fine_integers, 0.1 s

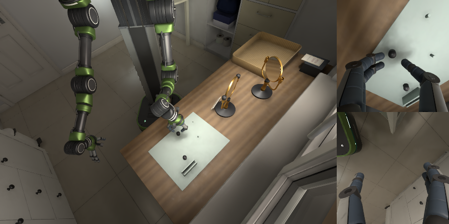R 647 -213 -10, 0 0 -100, 100 0 0, 126, tips 0 -75 146, 12 74 147, -12 74 147. L 519 296 73, -1 0 -100, 14 99 0, 36, tips 0 27 146, 12 -26 147, -12 -26 146. Base. Camera 948 405 946, -53 -17 -83, -11 98 -13
64677,-21297,-1005,-22201,-22203,33,12610,0,-7484,14559,1151,7362,14674,-1151,7363,14674,51888,29567,7294,-2124,-31278,33,3598,0,2708,14564,1151,-2624,14684,-1152,-2574,14648,0,0,0

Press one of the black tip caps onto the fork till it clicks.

64669,-21294,-1001,-22194,-22195,38,12610,0,-7483,14560,1152,7360,14675,-1151,7360,14675,51943,29410,6976,-2142,-31304,89,3605,0,2675,14557,1151,-2552,14674,-1151,-2585,14642,6,6,-4
